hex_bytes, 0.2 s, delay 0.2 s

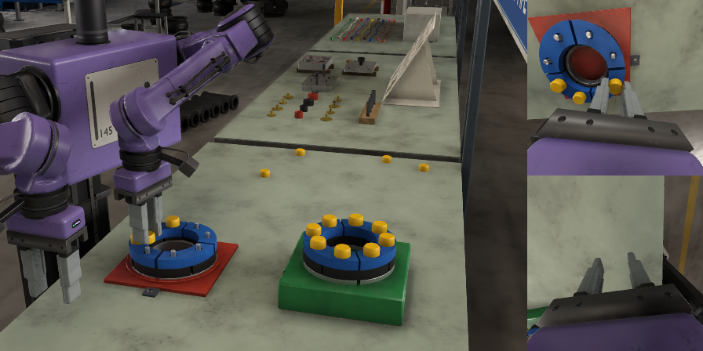R -294 480 803, 0 100 0, -95 0 32, 44. L -203 503 1029, 0 100 0, -50 0 -87, 25. Base. Camera 595, 0 36 93, 100 0 0

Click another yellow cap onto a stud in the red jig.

8008008008008008008747FE803807800800800FED800800800
